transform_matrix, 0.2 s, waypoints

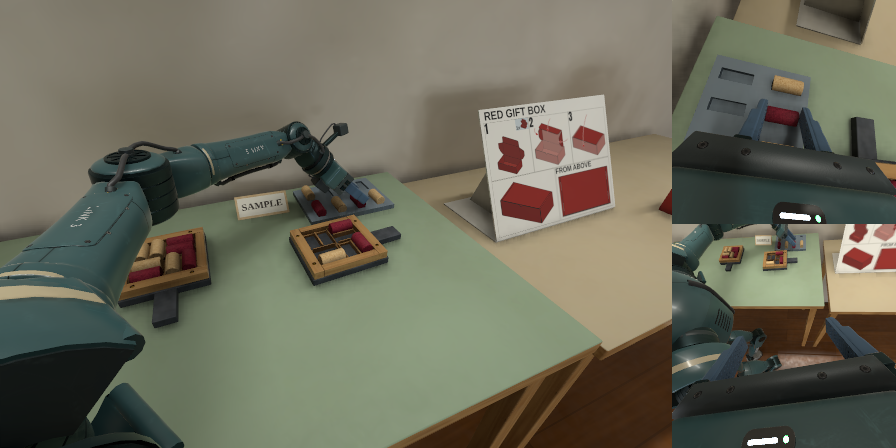R 249 -283 1215, 35 70 -62, 92 -37 10, 110. L 678 383 889, 59 -39 -70, -55 -84 0, 45. Base. Head 34 34. Camera 102 50 1248, 68 47 -56, 57 -82 0
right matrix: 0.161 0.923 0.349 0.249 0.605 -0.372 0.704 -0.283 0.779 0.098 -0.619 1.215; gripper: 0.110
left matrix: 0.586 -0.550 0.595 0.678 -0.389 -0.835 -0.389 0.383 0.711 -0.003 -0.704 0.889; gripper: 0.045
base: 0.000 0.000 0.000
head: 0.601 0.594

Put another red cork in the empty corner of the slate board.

left matrix: 0.587 -0.550 0.595 0.677 -0.389 -0.835 -0.389 0.383 0.710 -0.003 -0.704 0.900; gripper: 0.039
